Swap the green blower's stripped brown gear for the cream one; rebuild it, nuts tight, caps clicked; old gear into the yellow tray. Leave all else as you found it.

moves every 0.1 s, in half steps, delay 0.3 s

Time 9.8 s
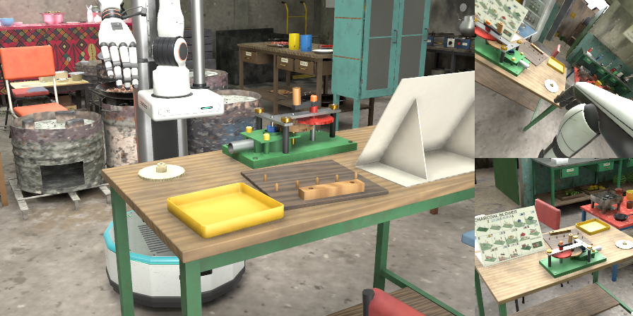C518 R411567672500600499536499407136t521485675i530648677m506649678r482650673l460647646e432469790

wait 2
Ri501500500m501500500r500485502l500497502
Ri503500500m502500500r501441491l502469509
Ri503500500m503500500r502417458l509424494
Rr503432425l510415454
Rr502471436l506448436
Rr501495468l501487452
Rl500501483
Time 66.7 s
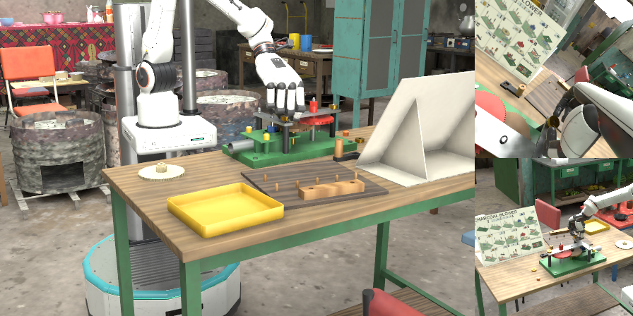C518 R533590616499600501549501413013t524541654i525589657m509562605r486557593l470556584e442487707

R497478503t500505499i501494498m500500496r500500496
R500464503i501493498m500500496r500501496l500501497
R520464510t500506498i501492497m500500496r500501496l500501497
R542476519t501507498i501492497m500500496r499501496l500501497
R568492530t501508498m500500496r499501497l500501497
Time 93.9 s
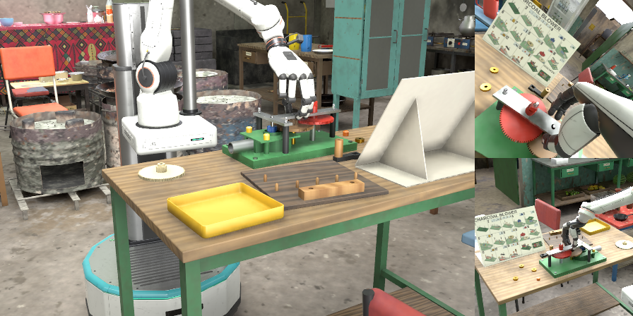C518 R543589643499600500549501413042t521534677i534597678m509598678r486557594l470555585e439485716

Rt501512497i499495498m500496498r499500498l500500498
Rt502523494i498490497m500491496r500500496l501500496
Rt503531490i498485495m499486494r500500496l501501496
R497498500t502529491r500500496l501501496
R497494500t502530491i498484496m499485495r500500496l501501496
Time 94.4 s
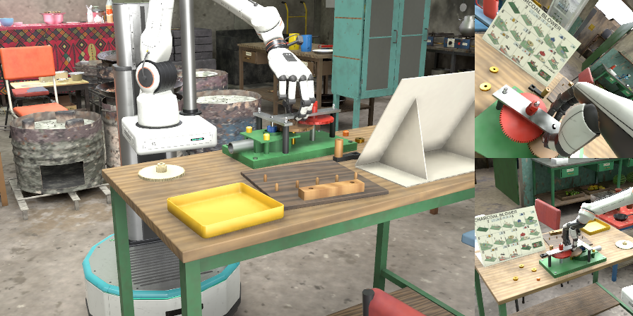C518 R543590643500600500549500413036t522536677i534594678m509594678r486557593l470556584e439485716

R497478500r500500496
R497460500r500501496l500501497
R499440501r500501496l500501497
R499432501500498500500
R506434508500496500500r499501497l500501497
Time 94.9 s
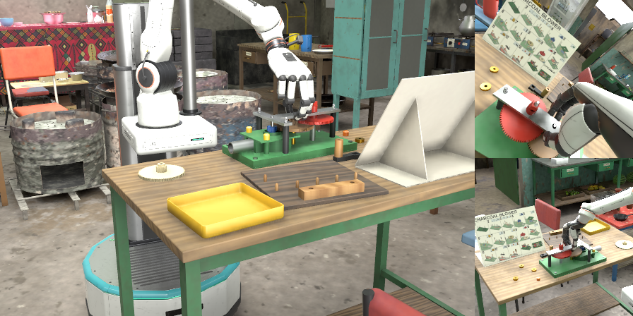C518 R543589643499600500549500413034t521538676i533593678m508593678r486557586l470557578e439485716

R516438518500494500500
R536452538500492500500r499502498l500501498
R555466553500488500500
R572480564500486500500
R581490566501484499500r500502499
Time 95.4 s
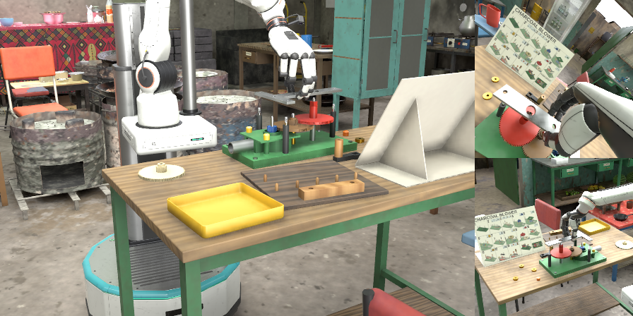C518 R545573645500600500551500414034t521538676i533593678m508593678r486558581l469559573e435484718

R586500563501484499500
R589508557501486499500
R593516550501486499500
R594520543501484499500
R592528536501484499500
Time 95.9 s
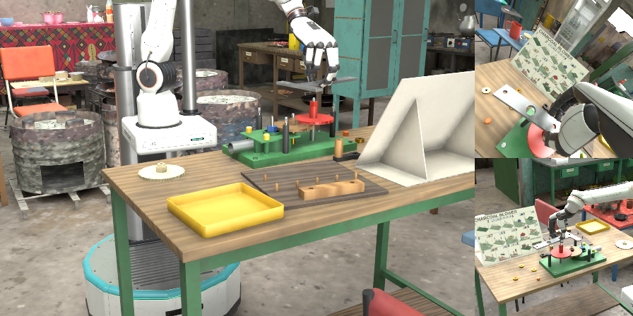C518 R564568661500600499562500421034t521538676i533593678m508593678r486561580l469559572e444486717

R593536531501484496500
R590544523501484496500
R587550518501484496500
R583562514500486497500
R575572510500486497500
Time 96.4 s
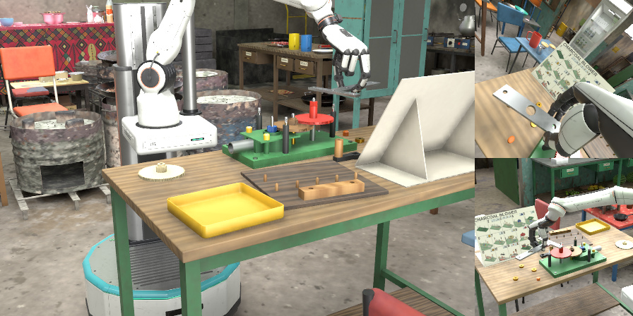C518 R591576673498600500572501431034t521538676i533593678m508593678r486561580l469559572e464493714

R564584504500484494500
R548586501500484494500
R531584499501488496500
R515574498501490496500
R503556497
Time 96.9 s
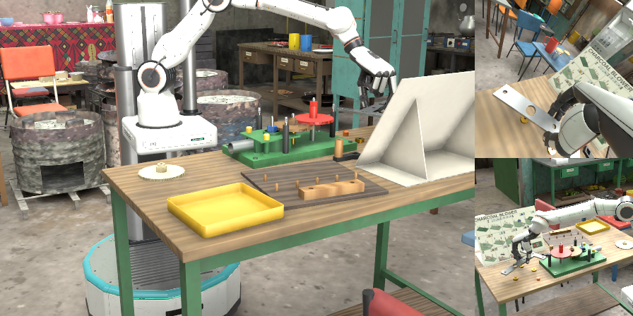C518 R613594676498600500582501442034t521538676i533593678m508593678r486561580l469559572e484507711

R498536496498498496500
R497516497
hold
hold
hold
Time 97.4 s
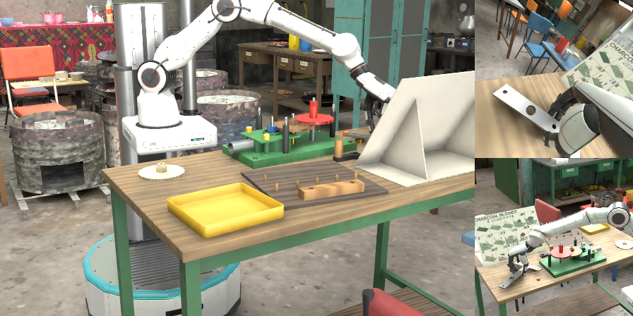C518 R618613676499600500586500449034t521538676i533593678m508593678r486561580l469559572e491514709

Rt501515496i499492498m500492497
Rt501500500i500499500m500499500
Rt500499500i500501500m500501500
R497500500t500499500i500502500m500502500
R497498500t500499500i500502500m500502500
R497492500t500498500i500503500m500503500
R496476499t500492500i500508500m500509500r500497504l501498504
R491458498t500501500i500499500m500499500r500496505l500498504
